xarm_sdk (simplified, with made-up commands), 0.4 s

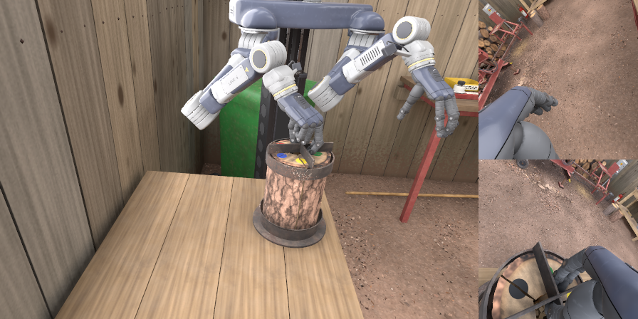R 495 -225 240, 1 1 -100, 81 58 2, 18, tips 15 29 124, 23 60 125, 6 64 125, -10 43 55, -22 42 51. L 542 78 302, 0 0 -100, -99 -17 0, 96, tips 15 12 123, 21 -106 124, 4 -106 125, -13 -107 122, -28 -104 102. Base. Camera 1109 -599 586, -83 28 -48, 29 95 5
right.set_servo_cartesian([495.2, -224.7, 240.4, 179.1, 0.1, 125.4])
right.set_gripper_position(160)
right.move_thumb(14.8, 28.6, 124.1)
right.move_index(23.1, 59.8, 125.4)
right.move_middle(6.4, 63.5, 125.4)
right.move_ring(-9.9, 43.4, 55.4)
right.move_little(-21.9, 41.9, 50.5)
left.set_servo_cartesian([541.8, 77.7, 301.9, 179.9, 0.1, -80.1])
left.set_gripper_position(850)
left.move_thumb(15.1, 12.0, 123.1)
left.move_index(21.1, -105.7, 124.2)
left.move_middle(4.0, -106.2, 125.3)
left.move_ring(-12.5, -106.9, 121.5)
left.move_little(-28.1, -104.4, 102.2)
base.move(0.0, 0.0, 0.0)

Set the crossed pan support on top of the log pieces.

right.set_servo_cartesian([494.8, -225.3, 241.4, 179.3, 0.0, 125.4])
right.set_gripper_position(329)
right.move_thumb(14.7, 22.7, 123.9)
right.move_index(24.0, 75.6, 124.8)
right.move_middle(6.4, 73.2, 125.2)
right.move_ring(-9.9, 40.8, 60.1)
right.move_little(-21.4, 40.4, 55.1)
left.set_servo_cartesian([541.8, 77.6, 302.3, 179.9, 0.1, -80.1])
base.move(-0.1, 0.1, 0.0)
